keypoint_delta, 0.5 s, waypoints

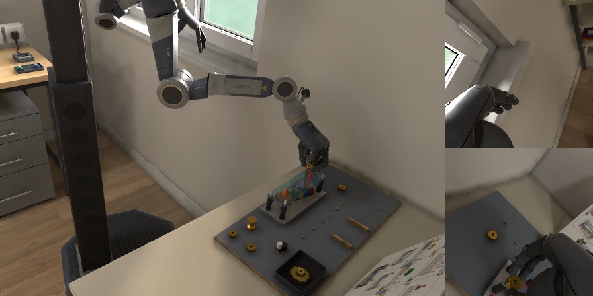R 299 580 880, 0 100 0, 83 0 -56, 14, tips 14 31 124, 24 61 125, 6 61 124, -9 41 57, -21 41 52. L -107 419 1399, -17 98 -1, -98 -17 -7, 96, tips 15 12 123, 21 -106 124, 4 -106 125, -13 -107 122, -28 -104 102. Base. Camera 671, 4 53 85, 100 -8 0

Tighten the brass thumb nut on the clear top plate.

R502498500491500491511500509t500497500i500503500m500503500r500500501l500499501 L500500500 B500500500
